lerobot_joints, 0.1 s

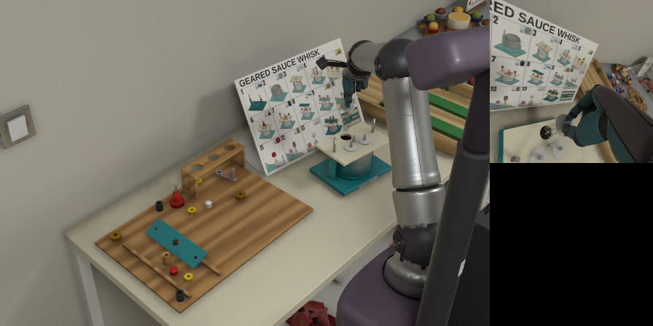R joints 31 35 -10 81 0 27 9, 555 -392 238, 0 0 -100, 68 -73 0, 0, tips 15 37 124, 16 55 126, 6 44 66, -10 41 59, -22 40 54. Torso joints 719. Base. Camera -365 906 1248, 57 -55 -62, -70 -71 -1
{"j1.pos": 31.4, "j2.pos": 35.4, "j3.pos": -10.0, "j4.pos": 81.3, "j5.pos": 0.2, "j6.pos": 27.0, "j7.pos": 9.1, "grip.pos": 0, "thumb_x.pos": 15.2, "thumb_y.pos": 36.8, "thumb_z.pos": 124.2, "index_x.pos": 16.1, "index_y.pos": 55.2, "index_z.pos": 125.9, "middle_x.pos": 6.3, "middle_y.pos": 43.6, "middle_z.pos": 66.3, "ring_x.pos": -10.2, "ring_y.pos": 40.9, "ring_z.pos": 59.3, "little_x.pos": -21.6, "little_y.pos": 40.4, "little_z.pos": 53.7, "t1.pos": 718.8, "forward.pos": 0.0, "left.pos": 0.0, "turn_left.pos": 0.0}

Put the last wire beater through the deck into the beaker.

{"j1.pos": 32.6, "j2.pos": 37.0, "j3.pos": -9.4, "j4.pos": 81.5, "j5.pos": 0.7, "j6.pos": 24.8, "j7.pos": 8.2, "grip.pos": 0, "thumb_x.pos": 16.0, "thumb_y.pos": 43.7, "thumb_z.pos": 122.3, "index_x.pos": 17.3, "index_y.pos": 47.8, "index_z.pos": 123.5, "middle_x.pos": 6.3, "middle_y.pos": 43.6, "middle_z.pos": 66.1, "ring_x.pos": -10.4, "ring_y.pos": 41.2, "ring_z.pos": 59.2, "little_x.pos": -21.2, "little_y.pos": 40.3, "little_z.pos": 53.5, "t1.pos": 718.8, "forward.pos": -0.1, "left.pos": -0.1, "turn_left.pos": 0.0}
